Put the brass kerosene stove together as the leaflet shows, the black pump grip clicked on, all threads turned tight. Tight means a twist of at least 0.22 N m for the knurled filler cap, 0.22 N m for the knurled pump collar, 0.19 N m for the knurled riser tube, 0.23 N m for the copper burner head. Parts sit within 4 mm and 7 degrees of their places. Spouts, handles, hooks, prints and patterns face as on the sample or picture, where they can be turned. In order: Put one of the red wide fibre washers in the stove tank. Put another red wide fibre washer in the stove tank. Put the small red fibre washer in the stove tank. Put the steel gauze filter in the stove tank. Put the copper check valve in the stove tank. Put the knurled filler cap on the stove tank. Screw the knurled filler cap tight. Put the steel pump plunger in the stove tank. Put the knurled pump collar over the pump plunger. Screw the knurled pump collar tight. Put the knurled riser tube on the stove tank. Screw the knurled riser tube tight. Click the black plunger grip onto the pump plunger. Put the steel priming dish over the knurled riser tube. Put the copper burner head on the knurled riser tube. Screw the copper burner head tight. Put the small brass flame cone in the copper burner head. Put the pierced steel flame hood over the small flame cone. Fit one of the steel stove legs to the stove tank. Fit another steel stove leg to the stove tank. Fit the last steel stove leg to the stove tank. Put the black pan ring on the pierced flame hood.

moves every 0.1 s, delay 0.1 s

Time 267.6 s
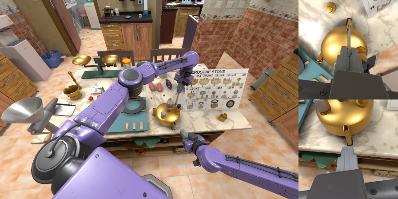C549 R548648317473557578595500532000e622575233 L550623376496600496574500433005e483566331 E531549

L500507499
L499507499
L500507500
L500506500
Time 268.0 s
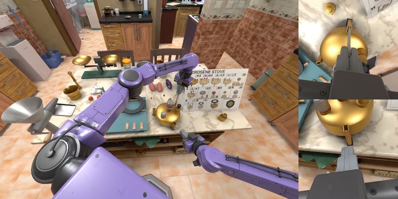C549 R548648317473557578595500532000e622575233 L550626376496600497574500433005e483567331 E531549

L500505500
hold
hold
hold
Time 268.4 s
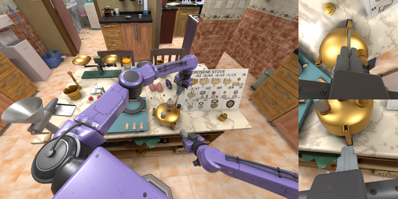C549 R548648317473557578595500532000e622575233 L550627376496600496574500433005e483568331 E531549

hold
L500499500500500500517
hold
hold
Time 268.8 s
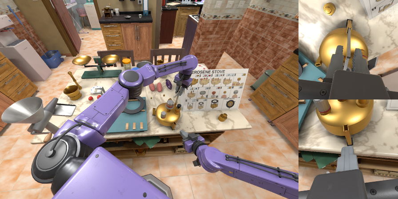C549 R548648317473557578595500532000e622575233 L550628376496600496574500433022e483568331 E531549

hold
L500496500
L500487500
L498475500
L495462499
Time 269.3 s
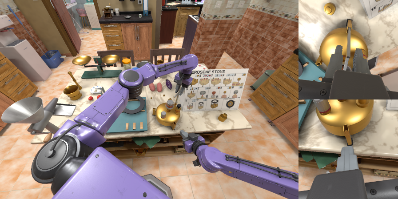C549 R548648317473557578595500532000e622575233 L550627376496600496574500433022e483567331 E531549

L483457500500503499500e476479508
L465460500500506499500e455479515
L447470501500509499503e435485519
L432481502500511499500e422489518
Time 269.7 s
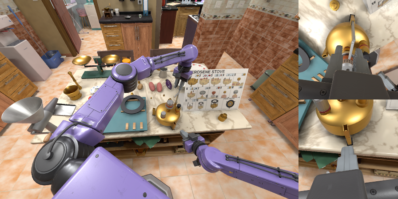C549 R548648318473557578595500532000e621574233 L545614376497600497572500431024e477562333 E531549

L423492501500513499500e417496514
L420498501500514499500e418501508
L418501500499514500500e420505501
L418502500499514500500e422508494
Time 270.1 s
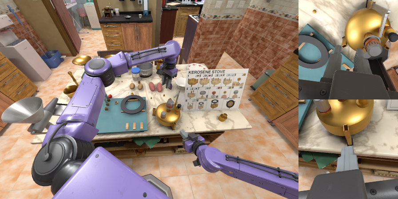C549 R548648317473557578595500532000e622574233 L524611377498600498563500422025e454559338 E531549

L417503501499514500503e426509489
L417504501500514500500e427511483
L417504501500514500500e433512480
L418504501500514500500
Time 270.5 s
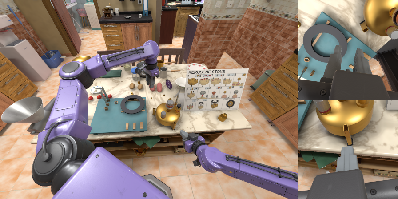C549 R548648317473557577595500532000e622574233 L499612377498600498551499414025e431561336 E531549

L417503501500514500505
L418503501500514500500
L418503501500514499500
L417504501500514500500
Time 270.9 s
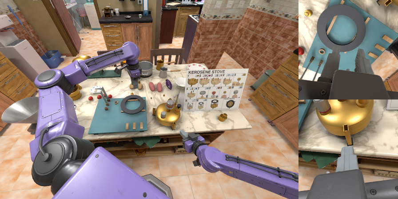C549 R548648317473557578595500532000e622575233 L475613378499600499538499408030e412565328 E531549

L417504501500514500500
L418503501500513500500
L418503501500514500503
L419503501500513500500
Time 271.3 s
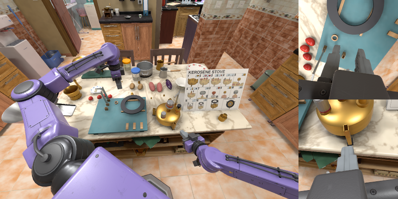C549 R548648317473557577595500532000e622575233 L451614379500600499525499403031e398568317 E531549

L422505501500513500500
L427508501500512500500
L439512501501510500500
L455515500501508500500
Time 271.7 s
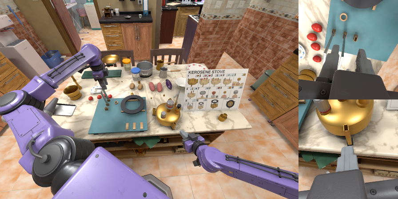C549 R548648317473557578595500532000e622575233 L428615379500600499511499401033e390572307 E531549

L472514500
hold
hold
hold
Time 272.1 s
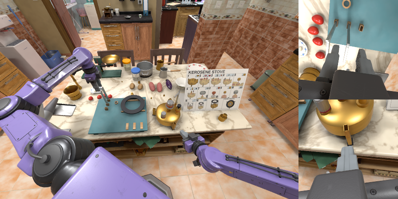C549 R548648317474557578595500532000e622575233 L419619379500600500506500400033e387573302 E531549

hold
hold
L500508500500500500490
L500516500
L500523500
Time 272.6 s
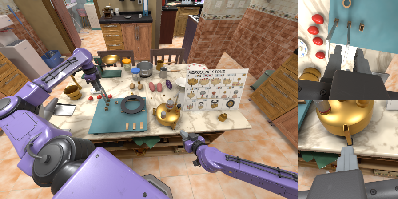C549 R548648317473557578595500532000e622575233 L418620379500600500506500400023e387573302 E531549

L500525500
L500523500
L500520500
L500514500
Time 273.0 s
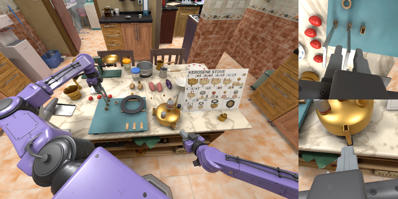C549 R548648317473557578595500532000e622575233 L418627379500600500506500400023e387574302 E531549

L500509500
hold
hold
hold
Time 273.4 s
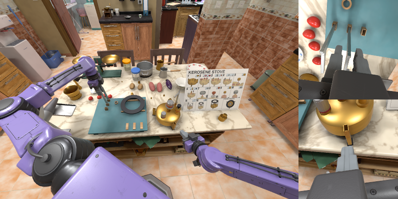C549 R548648317473557578595500532000e622575233 L418630379500600500506500400023e387574302 E531549

L500500499500500500477
hold
hold
hold
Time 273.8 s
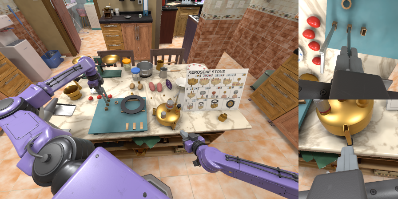C549 R548648317473557578595500532000e622575233 L418630379500600500506500400005e387574301 E531549

L500500500
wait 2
L500491500
L499481500
L500467499500501500500
L502458497500502500500
L514455490500505500500
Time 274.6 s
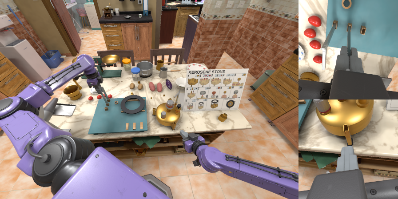C549 R548648317474557577595500532000e622575233 L418626379500600500506500400005e387574301 E531549

L528458483500509500500
L544469475500514501500
L556480469500518501500
L563490466500521501500
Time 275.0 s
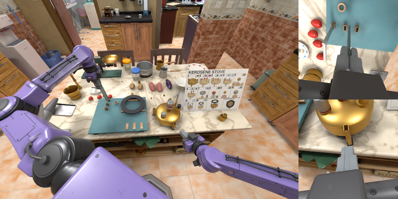C549 R548648317474557578595500532000e622575233 L424614376500600500499500400005e387573302 E531549

L567496464500522500500
L568499463500522500500
L569501462500522500500
L569501461500522500500
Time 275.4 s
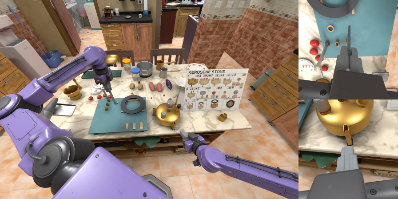C549 R548648317474557578595500532000e622575233 L443611366499600501477501403005e388572304 E531549

L570501461500522500500
L570501461500523500500
L570501462500523500500e527491534
L570501463500523500500
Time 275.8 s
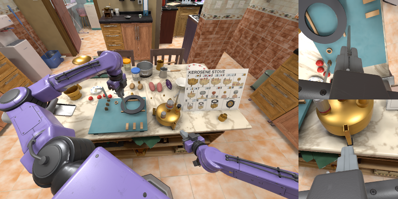C549 R548648317474557578595500532000e622575233 L463612355499600502456501410005e393570311 E531549

L570502464500522500500
L571501466500522500500
L573501469500522500500e553489540
L574501473500522500500e562490539
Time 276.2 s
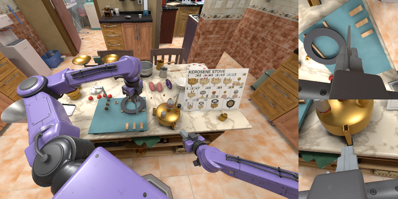C549 R548648317474557578595500532000e622574233 L484611344498600502437501423005e404566322 E531549

L576501477500522500500e567491536
L577502483501522500500e573495532
L578501488501522500500
L578501493501522500500
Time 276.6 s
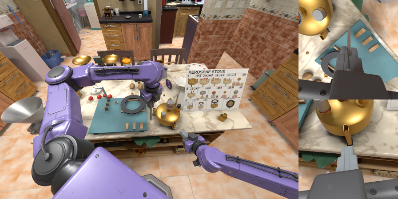C549 R548648317474557578595500532000e622574233 L505612337498600503421500439005e423563333 E531549

L577502497500521500500
L572505499500519500500e572506508
L565508500501517500500
L550512501501513500500
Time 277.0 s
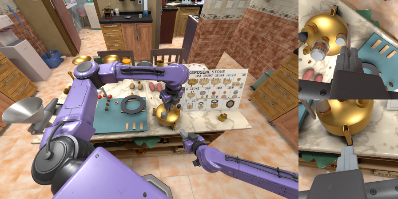C549 R548649317474557578595500532000e622575233 L528613335498600503410499457005e445563338 E531549

L534514501501509500500
L519511501
L509507501500503499500
hold
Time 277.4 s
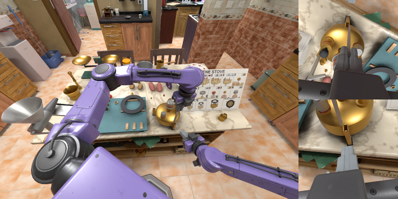C549 R548648317473557578595500532000e621574233 L540617335498600504405499468005e458566338 E531549

hold
hold
hold
L500501500
L499503500
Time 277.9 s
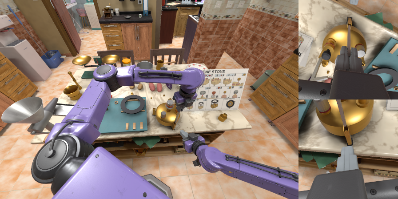C549 R548648317473557578595500532000e622575233 L542617335499600504405500469005e459566338 E531549

L499505500
L499507500
L500507500
L500507500
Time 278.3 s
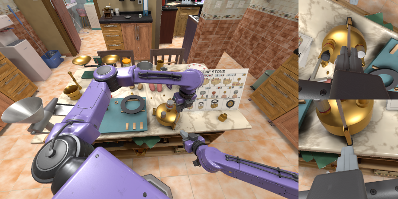C549 R548648317473557578595500532000e622575233 L541619336499600504405500469005e459567338 E531549

L500507499
L500507499
L500507499
L500507500
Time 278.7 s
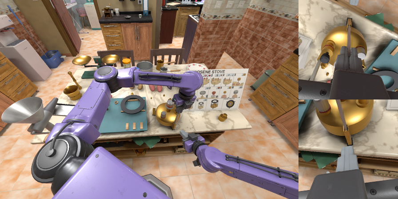C549 R548648317473557578595500532000e622575233 L541621335499600504405500469005e459568338 E531549

L500507500
L500508500
L500508500
L500508500
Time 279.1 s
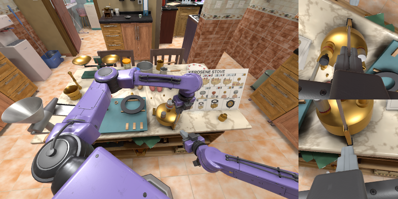C549 R548648317473557578595500532000e622575233 L542623335498600504405500469005e459569338 E531549

L500507500e500508501
L500507500
L500507500
L500507499
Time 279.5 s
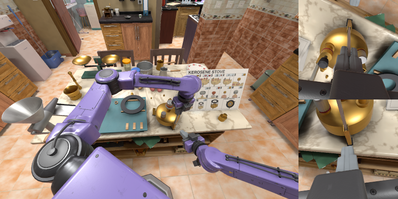C549 R548648317473557578595500532000e622575233 L542626336498600504405500469005e459571338 E531549

L500506499
hold
hold
hold
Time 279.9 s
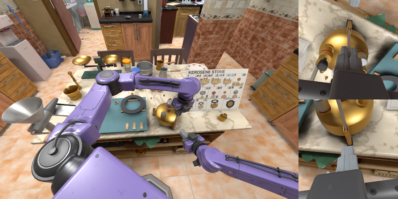C549 R548648317473557578595500532000e622575233 L542628335499600504405500469005e459572338 E531549

hold
L500500500500500500517
hold
hold
hold
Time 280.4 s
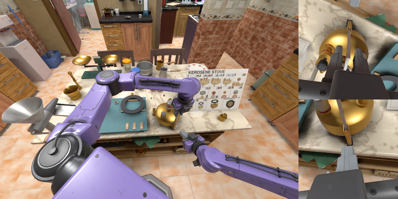C549 R548648317473557578595500532000e622575233 L542628335499600505405500469022e459572339 E531549

L499495500
L499487500
L498475501500499500500
L496463502e496481500
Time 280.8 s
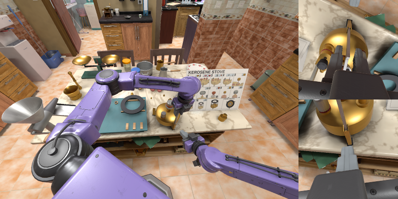C549 R548648317473557578595500532000e622575233 L541626335498600504405500469022e458572338 E531549

L487458505500495500500
L472460512500491500500
L456469519500486500503
L443481525500483499500e443490497
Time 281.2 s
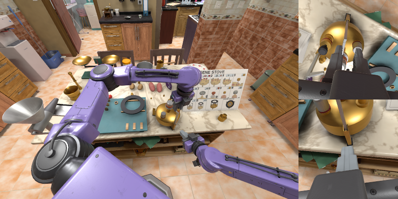C549 R548649318473557578595500532000e621575233 L537615337498600505407500464023e455566339 E531549

L435491528499481499500e436498494
L431498530499479499500e433503490
L429501530499479500500e434504486
L429502530499478500500e436505482
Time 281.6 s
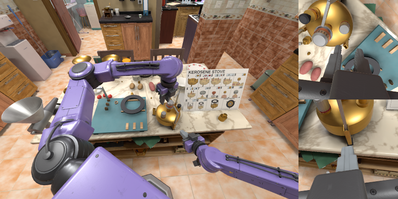C549 R548648317473557577595500532000e622574233 L521611344499600504414501450025e438563337 E531549

L428503530499478500503e440508479
L428503531499478500500
L428504531499478500500
L428504531500478500500
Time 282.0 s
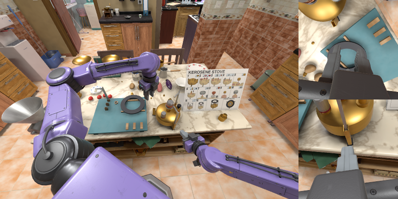C549 R548648317473557578595500532000e622575233 L498612355499600503429501430028e420565332 E531549

L429503531500479500500
L429503530500479500500
L429502531499479500503
L429503531499478500500
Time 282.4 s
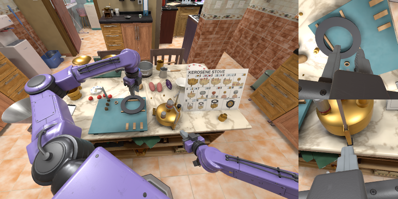C549 R548648317473557578595500532000e622575233 L477613364499600502446502416028e406567323 E531549

L429503531499478500500
L429503530499478500500
L429502530500479500500
L429503530500479500500
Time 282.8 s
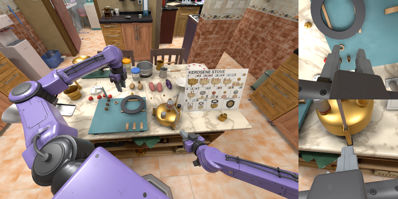C549 R548648317473557578595500532000e622575233 L456614374500600501466501406031e397569316 E531549

L429503530500479500500
L429503530500479500500
L432505529500479500503
L438508527500481500500
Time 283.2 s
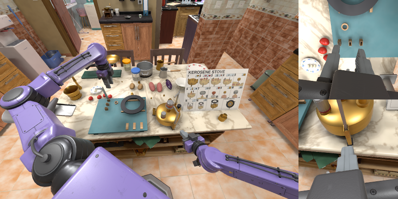C549 R548648317473557578595500532000e622575233 L435614383500600500488500401032e393570311 E531549

L449511522500484500500
L463514516500489501500
L478513510500493501500
L489509505
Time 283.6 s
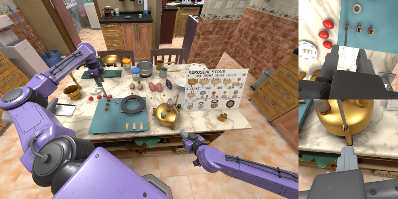C549 R548648317474557578595500532000e622575233 L420618389500600500504500400034e392571310 E531549

hold
hold
hold
L500508500500500500489
L500515500
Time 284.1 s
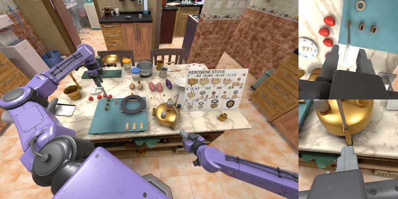C549 R548648317473557578595500532000e622575233 L418619390500600500506500400034e393571310 E531549

L500522500500499500500
L500524500
L500524500
L500521499
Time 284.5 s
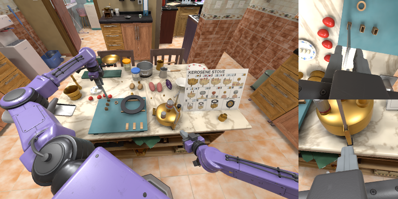C549 R548648317473557578595500532000e622575233 L418625390499600500506500400023e392571310 E531549

L500514500
L500509500
hold
hold
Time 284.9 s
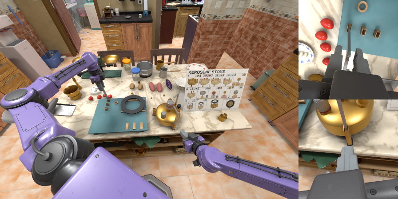C549 R548648317473557578595500532000e622575233 L418630390500600500507500400023e392572310 E531549

hold
L500500500500500500477
hold
hold
